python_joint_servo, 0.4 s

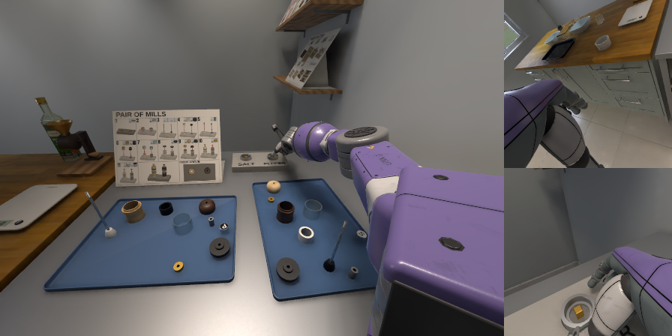R joints 105 74 -100 47 61 -29 107, 536 -753 958, 64 -4 -76, -5 -100 1, 44, tips 15 6 124, 15 87 125, 6 44 69, -10 40 61. L joints 13 66 65 113 81 -108 1, 328 498 1136, 0 0 -100, -100 0 0, 96, tips 15 12 123, 21 -106 124, 4 -106 125, -13 -107 122. Torso joints 437. Base. Head -52 31. Camera 140 -71 1344, 53 -67 -51, -78 -62 0
right.servo_j([1.827, 1.289, -1.753, 0.822, 1.062, -0.513, 1.865])
right.gripper.move(0.044)
right.move_thumb(0.015, 0.006, 0.124)
right.move_index(0.015, 0.087, 0.125)
right.move_middle(0.006, 0.044, 0.069)
right.move_ring(-0.010, 0.040, 0.061)
left.servo_j([0.219, 1.153, 1.139, 1.968, 1.406, -1.877, 0.016])
left.gripper.move(0.096)
left.move_thumb(0.015, 0.012, 0.123)
left.move_index(0.021, -0.106, 0.124)
left.move_middle(0.004, -0.106, 0.125)
left.move_ring(-0.013, -0.107, 0.122)
torso.move(0.437)
base.move(0.000, 0.000, 0.000)
head.move(-0.900, 0.539)

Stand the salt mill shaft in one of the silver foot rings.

right.servo_j([1.899, 1.463, -1.701, 1.198, 0.850, -0.703, 2.041])
right.move_middle(0.006, 0.043, 0.074)
right.move_ring(-0.010, 0.040, 0.065)
head.move(-0.898, 0.539)
